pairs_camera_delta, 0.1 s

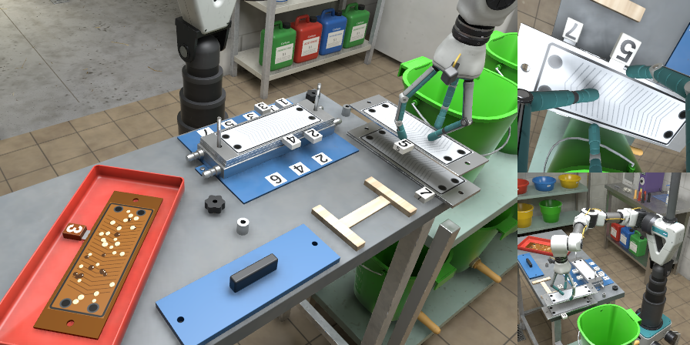R 323 -76 917, -11 72 69, -49 -64 59, 59, tips 0 -13 193, 46 11 199, -46 11 199. Base. Camera 587, 7 -77 -63

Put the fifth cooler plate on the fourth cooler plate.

position x=-34 y=-31 z=-22 rotation rx=-1.1 ry=+8.0 rz=+6.8 grip=-15 thumb thumb_x=+0 thumb_y=+0 thumb_z=+0 index index_x=-38 index_y=-7 index_z=-8 middle middle_x=+39 middle_y=-7 middle_z=-7 | base forward=+0 left=+0 turn_left=+0.0
